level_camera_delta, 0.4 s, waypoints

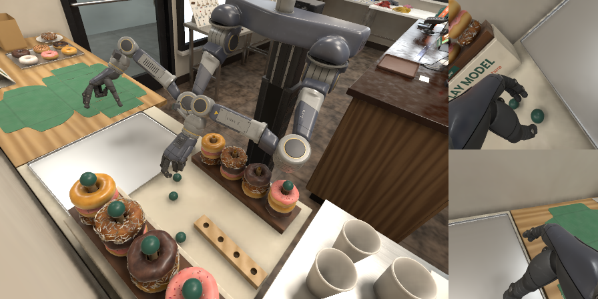R -416 538 781, 11 87 -49, -98 1 -20, 96, tips 15 -12 123, 24 106 124, 7 107 126, -10 41 66, -22 39 59. L -111 620 553, 0 100 0, 65 0 76, 52, tips 15 -13 125, 23 -80 126, 6 -80 125, -10 -40 66, -22 -39 59. Base. Camera 689, 6 68 73, 100 -9 0

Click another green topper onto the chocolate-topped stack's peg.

R500500500500500500500t500500500i500500500m500500500r500500499l500500500 L501505499500500500498t500497500i500503500m500502500r500500499l500500499
